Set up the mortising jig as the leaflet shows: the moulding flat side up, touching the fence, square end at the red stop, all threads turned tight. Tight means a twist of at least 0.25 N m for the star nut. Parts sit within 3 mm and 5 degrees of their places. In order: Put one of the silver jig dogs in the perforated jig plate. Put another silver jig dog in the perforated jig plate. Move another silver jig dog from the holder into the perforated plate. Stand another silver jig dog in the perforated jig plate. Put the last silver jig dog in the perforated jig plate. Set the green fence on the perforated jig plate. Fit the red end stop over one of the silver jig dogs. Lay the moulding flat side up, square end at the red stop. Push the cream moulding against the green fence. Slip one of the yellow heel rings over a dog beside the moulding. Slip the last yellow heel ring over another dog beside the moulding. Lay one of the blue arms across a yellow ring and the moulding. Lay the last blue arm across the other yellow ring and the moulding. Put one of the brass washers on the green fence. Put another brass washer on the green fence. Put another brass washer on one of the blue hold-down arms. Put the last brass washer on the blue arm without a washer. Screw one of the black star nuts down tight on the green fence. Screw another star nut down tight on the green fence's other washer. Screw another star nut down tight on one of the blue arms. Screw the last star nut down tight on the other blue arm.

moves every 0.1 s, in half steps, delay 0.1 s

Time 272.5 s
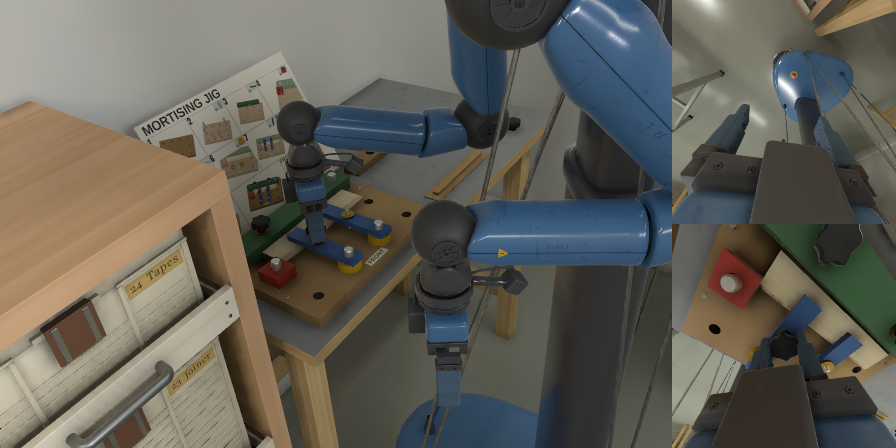C536 R471683495500600500492500600036e550636504 L519672396500600500506500600094e599609392

R498500501500616500500
R498500501500616500500
R500500500500616500500
R500500500500618500500
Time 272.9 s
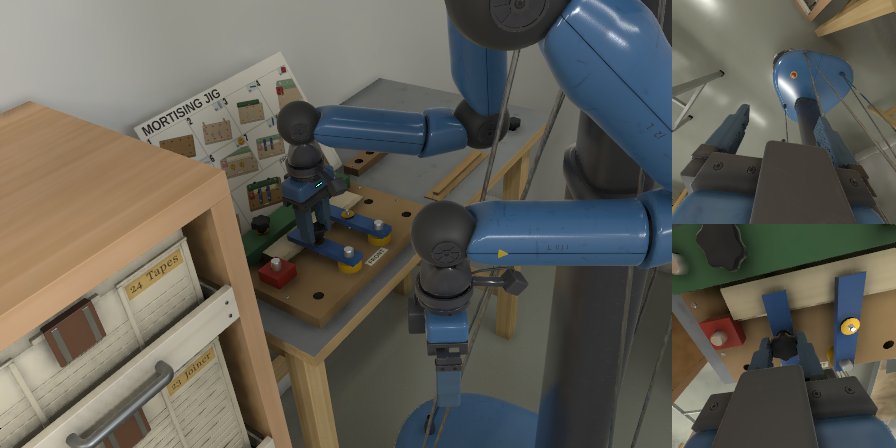C536 R472683495500600500571500570036e550636504 L519672396500600500506500600094e599609392

R500500500500618500500
R500500500500616500500
R500500500500616500500
R500500500500616500500
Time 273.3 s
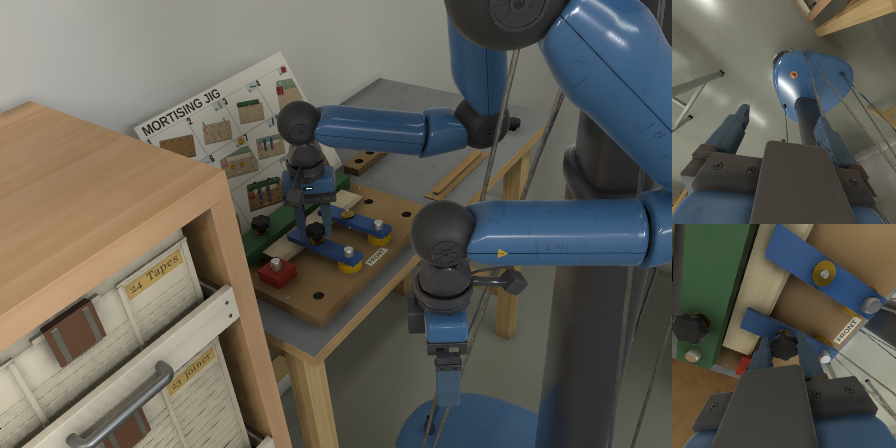C536 R472683495500600500599500489036e550636504 L519672396500600500506500600094e599609392

R500500500500616500500
R500500500500618500500
R500500500500608500510
R500500500500568500500
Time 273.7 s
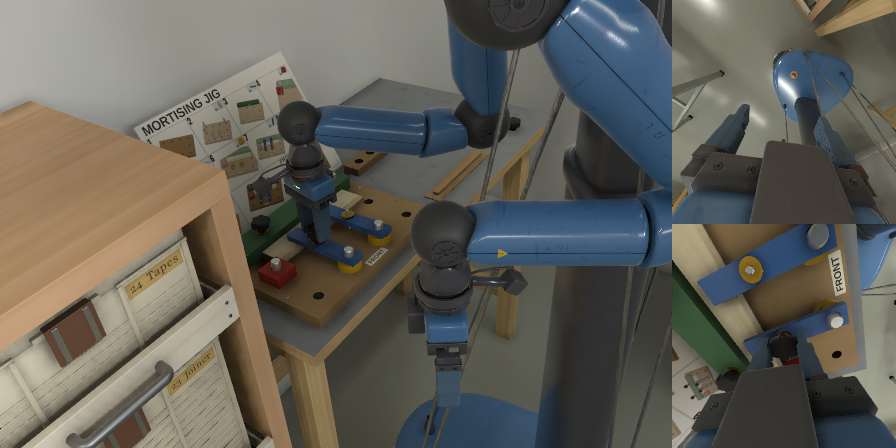C536 R472683495500600500556500417036e550636504 L519672396500600500506500600094e599609392

R500500500500524500500
hold
hold
hold
R502500499500492500500
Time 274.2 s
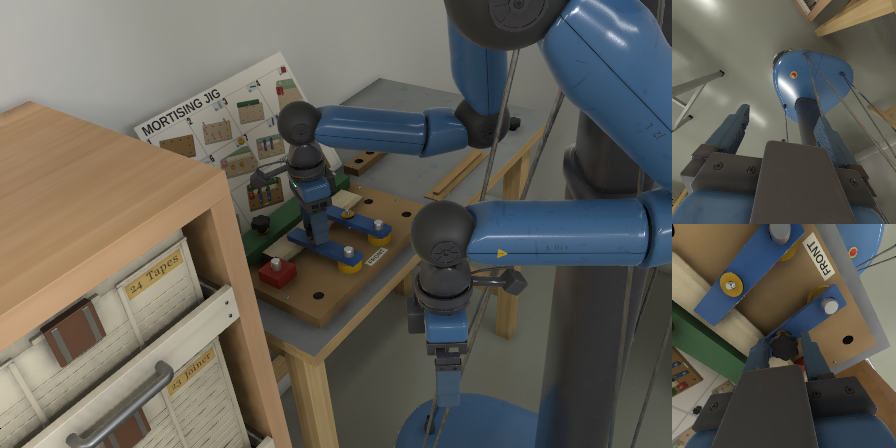C536 R472683495500600500538500407046e550636504 L519672396500600500506500600094e599609392

R500500500500452500500
R500500500500408500500
R500500500500388500500
R500500500500386500500
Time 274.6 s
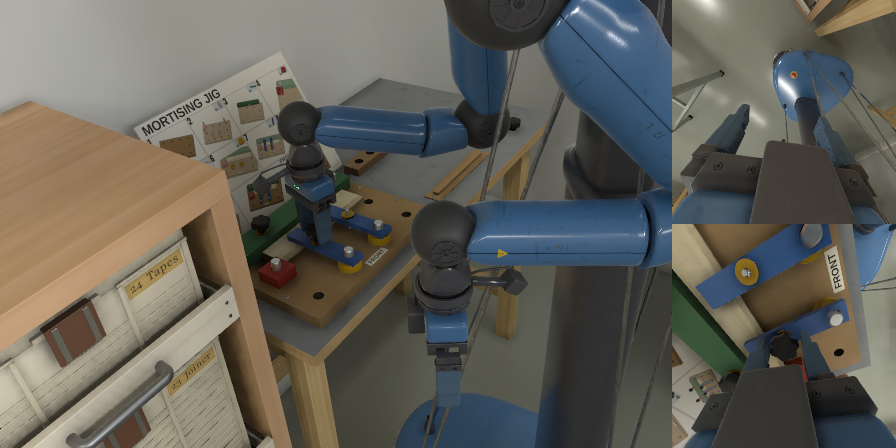C536 R472683495500600500568500427046e550636504 L519672396500600500506500600094e599609392

R500500500500386500500
R500500500500386500500
R500500500500384500500
R500500500500384500500
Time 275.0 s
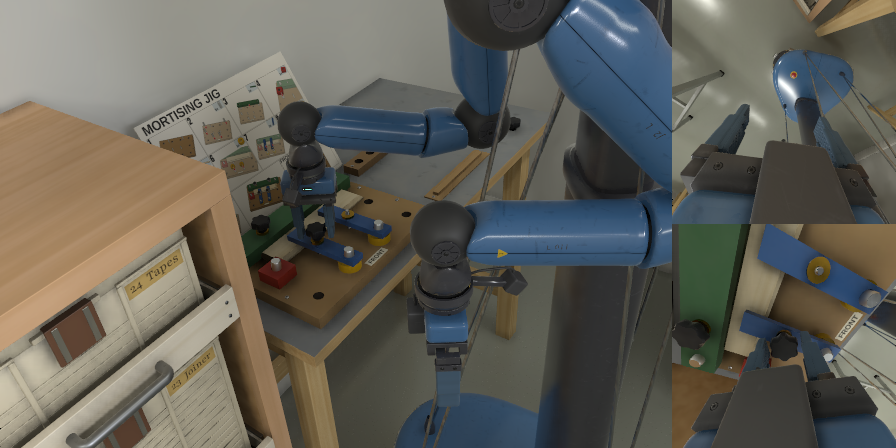C536 R472683495500600500600500504046e550636504 L519672396500600500506500600094e599609392

R500500500500386500500
R500500500500386500500
R500498500500384500500
R500498500500384500500
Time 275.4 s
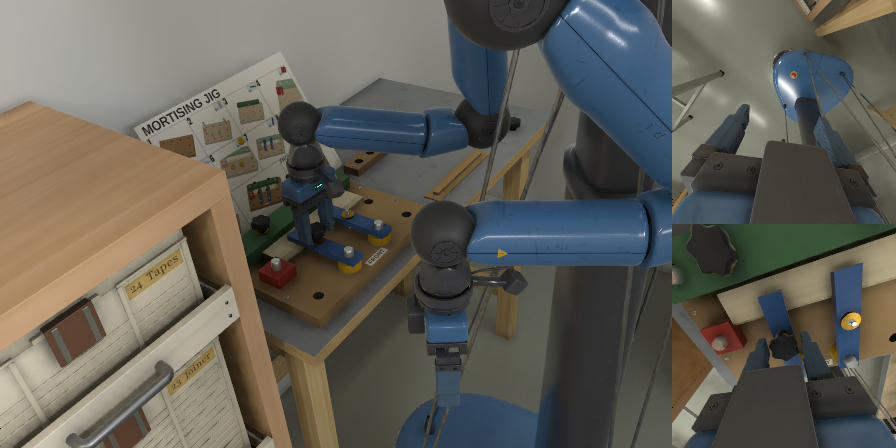C536 R472683495500600500561500579046e550636504 L519672396500600500506500600094e599609392

R500500500500386500500
R500500500500386500500
R498500501500386500500
R498500501500386500500
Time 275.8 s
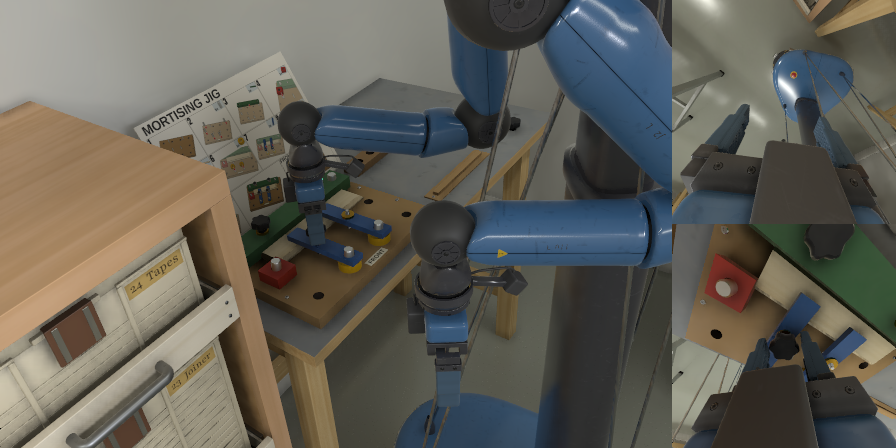C536 R472683495500600500479500598046e550636504 L519672396500600500506500600094e599609392

R500500500502384499500
R500500500500384500500
R499500498500386500500
R500498500500386500500
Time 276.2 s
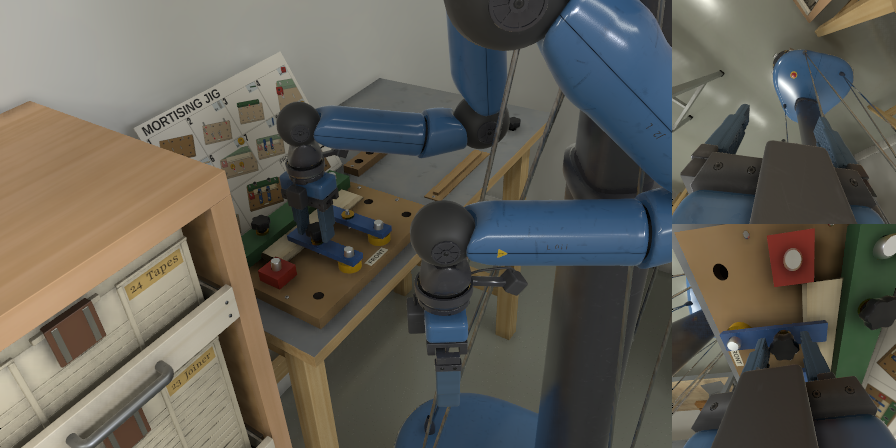C536 R472683495500600500412500547046e550636504 L519672396500600500506500600094e599609392

R500498500500386500500
R500500500500384500500
R500500500500384500500
R500500500500386500500
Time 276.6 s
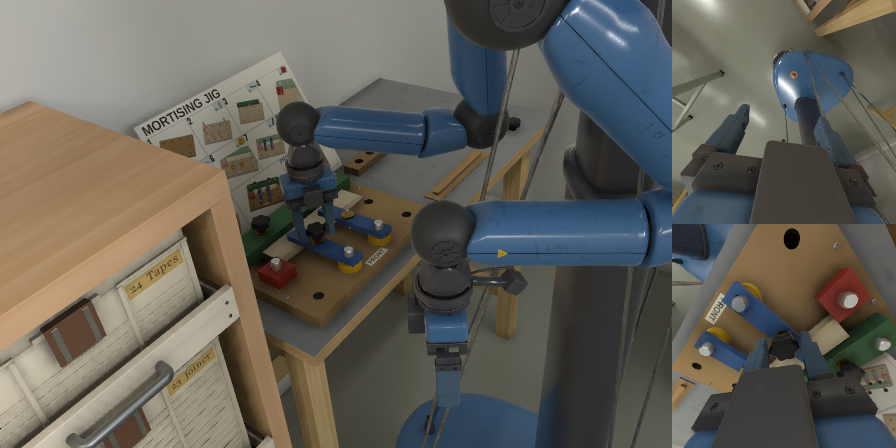C536 R471683495500600500407500463046e550636504 L519672396500600500506500600094e599609392

R500500500500386500500
R500500500500392500481
R500500500498422501500
R500500500498456501500
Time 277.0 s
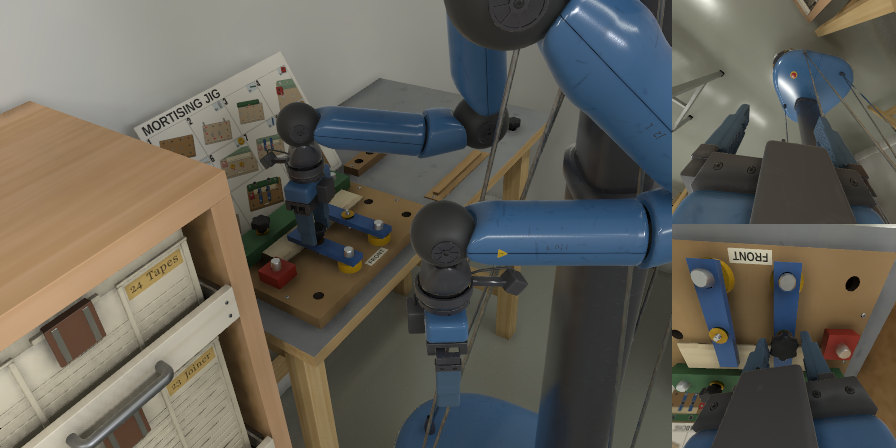C536 R471683495500600500467501406046e550636504 L519672396500600500506500600094e599609392

R500498500500482500500
hold
hold
hold
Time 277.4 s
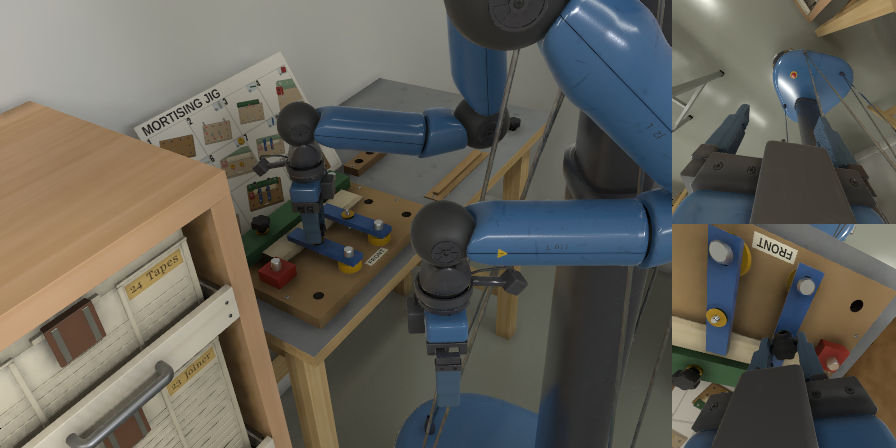C536 R471683495500600500486500401036e550636504 L519672396500600500506500600094e599609392

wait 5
R499498498500548500500
R499498498500598500500
R499498498500616500500
R499498498500618500500
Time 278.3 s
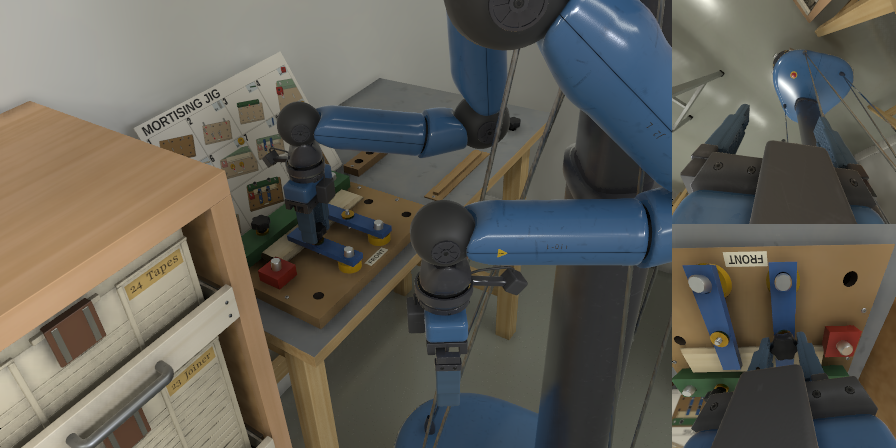C536 R471683495500600500443500418036e550636504 L519672396500600500506500600094e599609392

R499498498500618500500
R499498498500618500500
R499498498500616500500
R499498498500616500500
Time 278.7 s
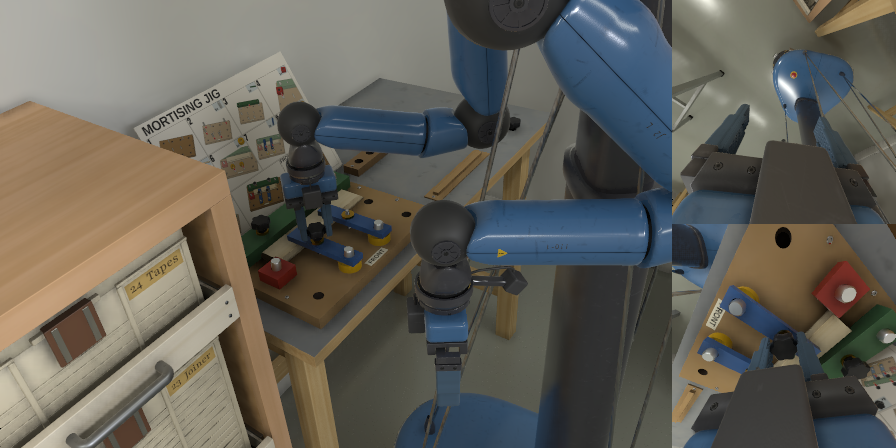C536 R472683495500600500400500492036e550636504 L519672396500600500506500600094e599609392

R499498498500618500500
R499498498500618500500
R497498499500618500500
R497498499500618500500
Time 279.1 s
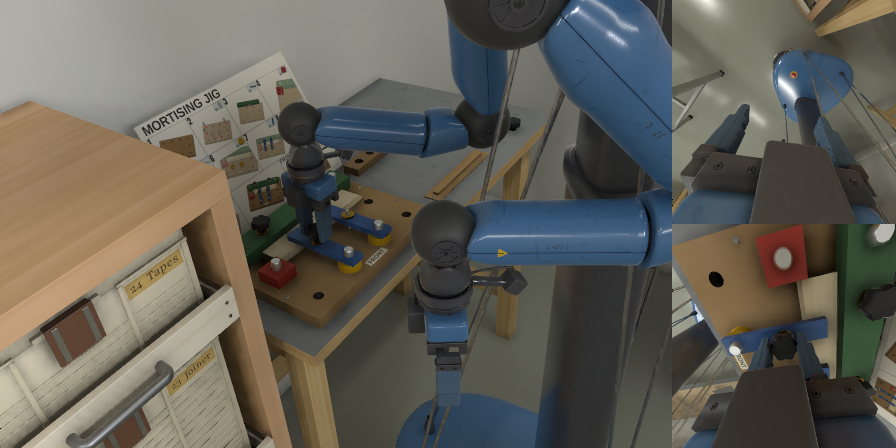C536 R472683495500600500431500572036e550636504 L519672396500600500506500600094e599609392

R497498499500618500500
R497498499500618500500
R497498499500618500500
R497498499500616500500
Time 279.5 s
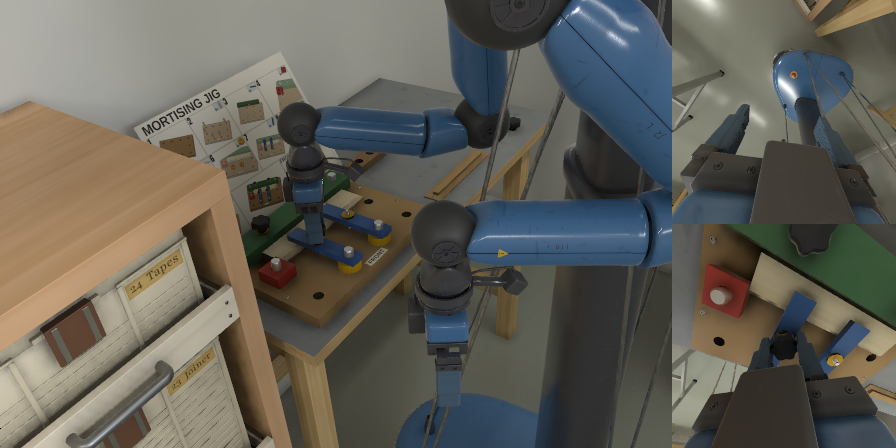C536 R472683495500600500512500599036e550636504 L519672396500600500506500600094e599609392

R497498499500618500500
R497498499500618500500
R497498499500618500500
R497498499500618500500
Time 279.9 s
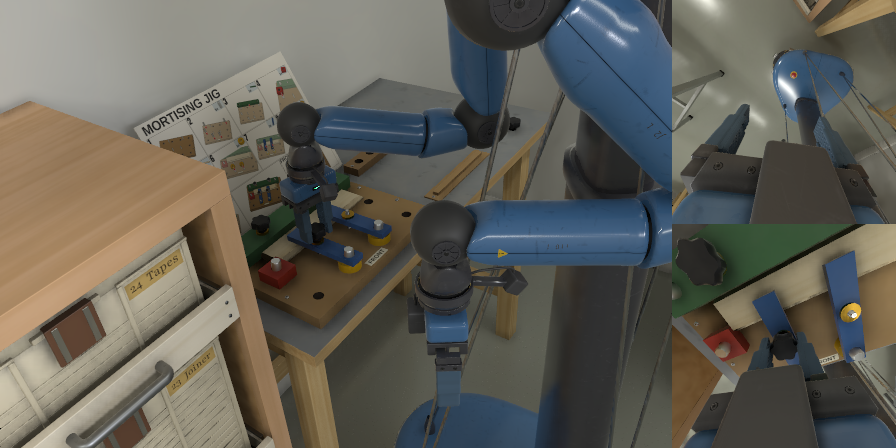C536 R472683495500600500585500553036e550636504 L519672396500600500506500600094e599609392

R498498501500618500500
R498498501500616500500
R498498501500616500500
R498498501500618500500
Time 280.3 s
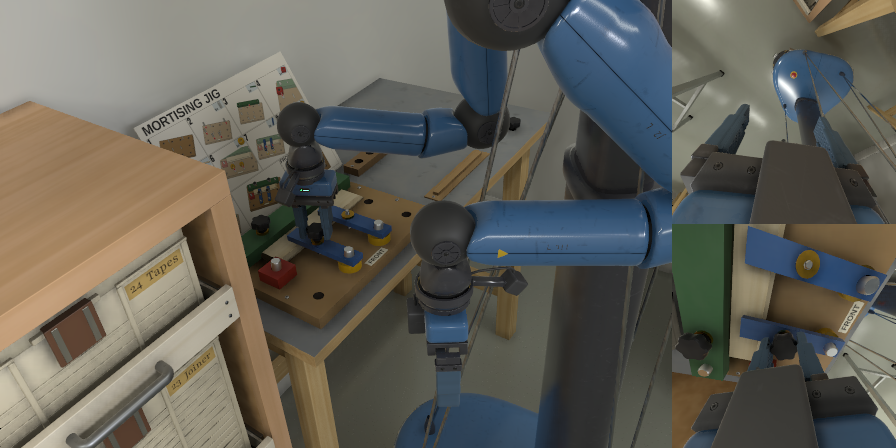C536 R472683495500600500595500468036e550636504 L519672396500600500506500600094e599609392

R498498501500618500500
R498498501500610500510
R500498500500568500500
R500498500500524500500
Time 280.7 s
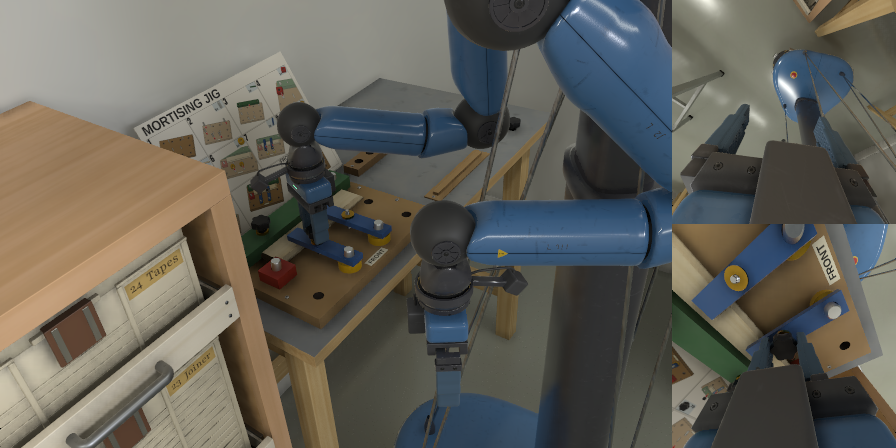C536 R471683495500600500542500409036e550636504 L519672396500600500506500600094e599609392

hold
hold
hold
R500500500500492500500
R500500500500452500500
